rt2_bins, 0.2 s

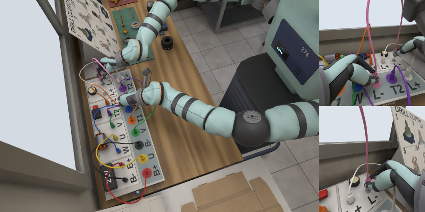R 752 -240 76, 59 34 -73, 58 -81 8, 1, tips 13 30 105, 13 50 106, 6 37 54. L 680 -133 65, 10 -66 -75, -98 -18 3, 1, tips 12 -28 105, 14 -47 106, 6 -38 53. Base. Camera 649 290 746, -11 -44 -89, -95 30 -3

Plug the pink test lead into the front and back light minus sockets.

0 128 128 124 131 130 128 255 128 128 128 128 128 128 128 128 128 128 128 128 128 128 128 255 128 128 128 128 128 128 128 128 128 128 128 128
